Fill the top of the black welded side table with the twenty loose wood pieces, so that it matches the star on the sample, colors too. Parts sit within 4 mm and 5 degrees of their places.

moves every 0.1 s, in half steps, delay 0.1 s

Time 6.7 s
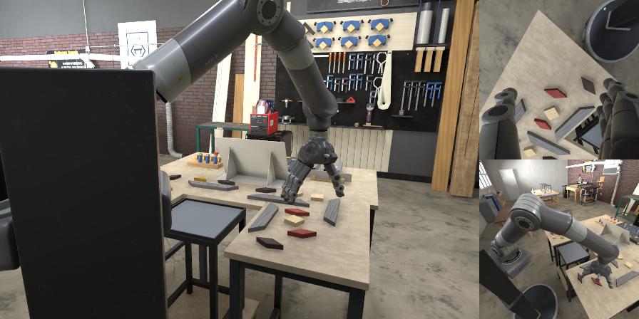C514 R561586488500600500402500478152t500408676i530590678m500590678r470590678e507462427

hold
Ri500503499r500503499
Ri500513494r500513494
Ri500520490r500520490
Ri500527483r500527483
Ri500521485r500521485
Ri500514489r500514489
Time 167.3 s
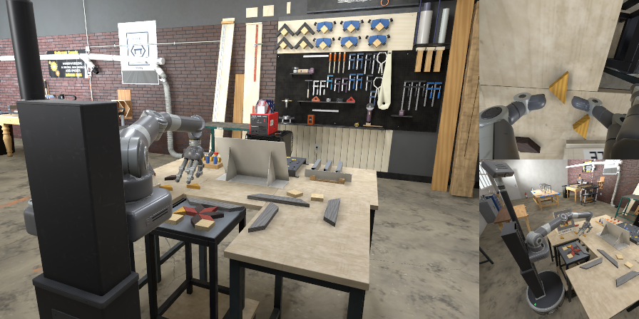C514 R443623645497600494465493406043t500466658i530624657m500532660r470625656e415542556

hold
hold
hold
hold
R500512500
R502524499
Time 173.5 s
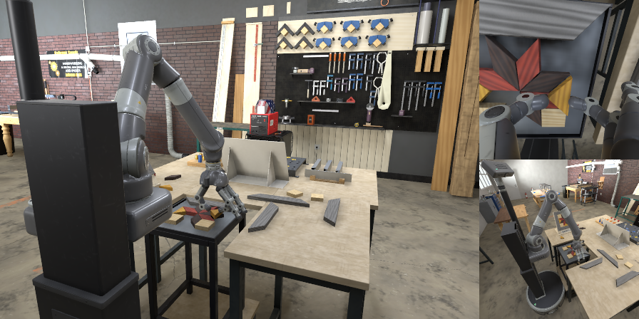C514 R477626543503600496592496462032t500471658i530615665m500526660r470615665e420478522

hold
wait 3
R502500496503500498500
R504502495505500496500
R502506496503500498500
R500510500502500499500
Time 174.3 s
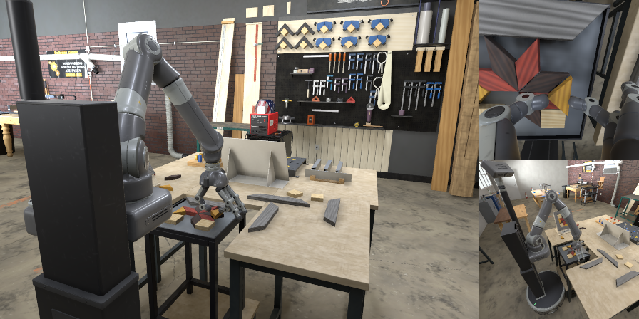C514 R477626543504600498592495462032t500471658i530615665m500526660r470615665e421478521

R498512501
R500512500
R502510499
R500508500
hold
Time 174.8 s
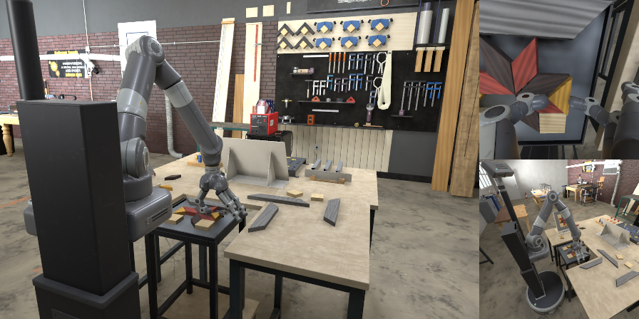C514 R477630543505600498592495462032t500471658i530615665m500526660r470615665e422479523

R500502500
hold
hold
Rm500499500
hold
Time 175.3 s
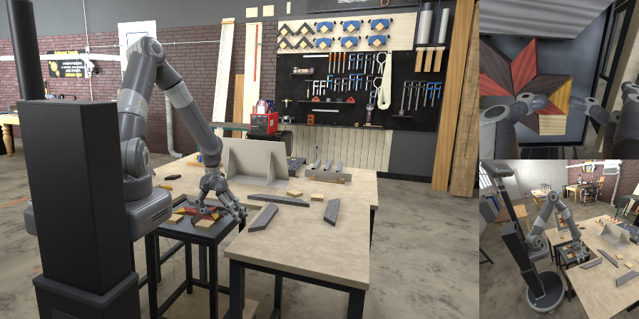C514 R477630543505600498592495462032t500471658i530615665m500526660r470615665e423479523

Rt500499500m500501500
Rt500497500m500502500
Rt500496500m500504500
Ri500504497r500504497
Ri500507495r500507495
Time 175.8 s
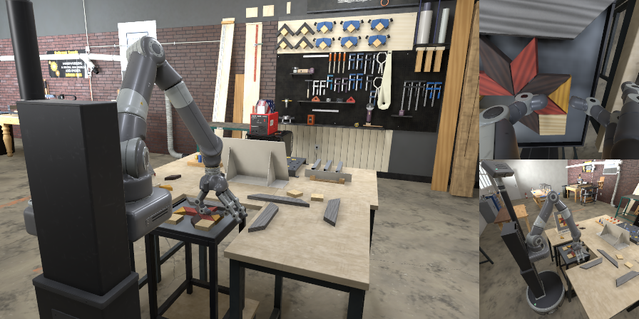C514 R477630543505600498592495462038t500468658i530615665m500529660r470615665e423479523

Ri500507494r500507494
Ri500505495r500505496
Ri500503497r500504496
Ri500503498
Rr500505496
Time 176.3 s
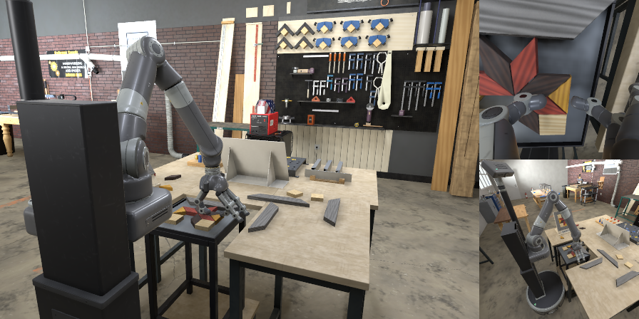C514 R477630543505600498592495462040t500467658i530623658m500530660r470621660e423479523

Rr500503497
R500496500r500503497
R500482497
R504462495
R511438484501502502500
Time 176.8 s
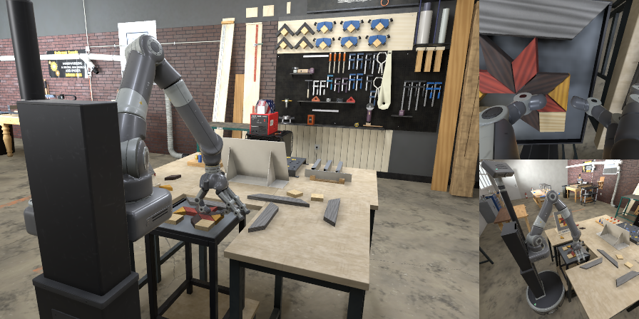C514 R477627542505600498592495462040t500467658i530625657m500530660r470624657e422478522

R519420473501504502500
R526414465500506503500
R530414460500508503500
R533414457498508501500
R532414456498506501500
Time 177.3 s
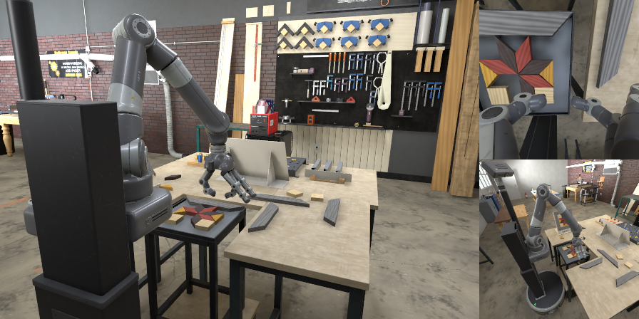C514 R484605534504600500590497457040t500467658i530624657m500530660r470624657e420466504

R532414456500506503500
R531416459500506503500
R527428467497506502500e508482431
R522444473497504502500e510488444
R517450477498504501500e523488432
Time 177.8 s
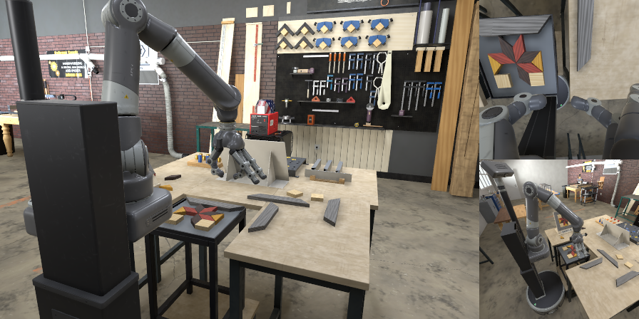C514 R492583523502600500588499452041t500467658i530624657m500530660r470625657e422458480

R516456478498504501500e545490408
R511466479e564498399
R511472484498502501500e554504416
R509474488e530506447
R507474490e513506465
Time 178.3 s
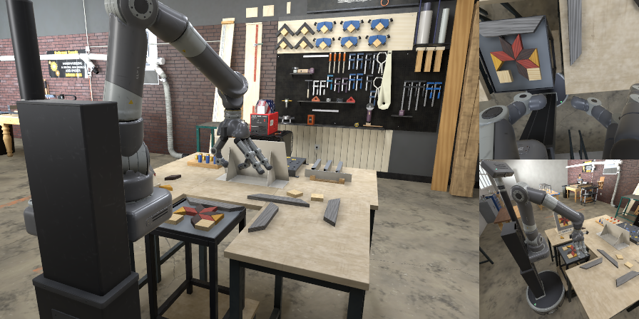C514 R496573517501600500586499449041t500467658i530624657m500530660r470625657e435456456

R509472488500502500500e507504470
R511468484500504500500e499502476
R514462479498504501500e489500486
R513462480e485498494
R510470487e488498497
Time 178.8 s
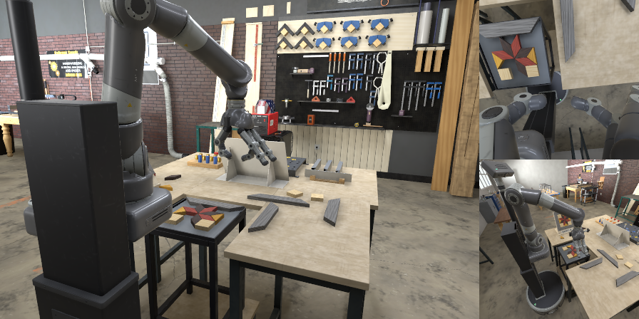C514 R499564513501600500585499447041t500467658i530624657m500530660r470625657e436457447

R506484491500502503500e491498502
R503494498
R500498500500500500500
hold
hold
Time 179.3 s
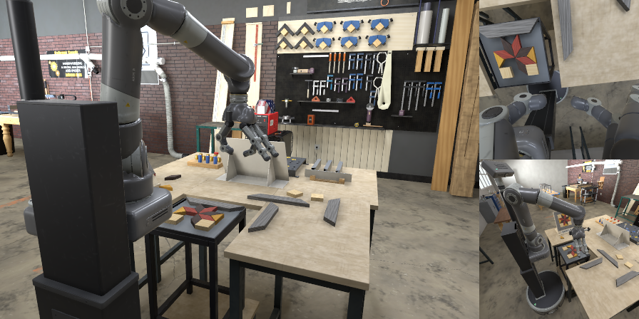C514 R500560512500600500584500447041t500467658i530624657m500530660r470625657e434457446

B500500501
B499500505
B497500512
B496500520
B494500526
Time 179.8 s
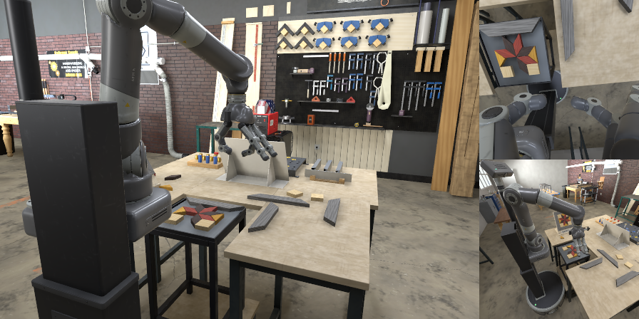C514 R498560513500600500586500449041t500467658i530624657m500530660r470625657e434457446

B493500532
R500500500 B492500538
B491500544
B489500550
B488499555
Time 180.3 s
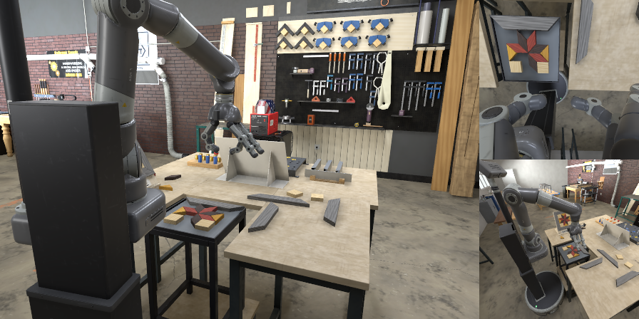C514 R486560520500600500592500461041t500467658i530624657m500530660r470625657e432457444

B487499560
R498500501 B486499563
B485499567
B484499571
B484499574
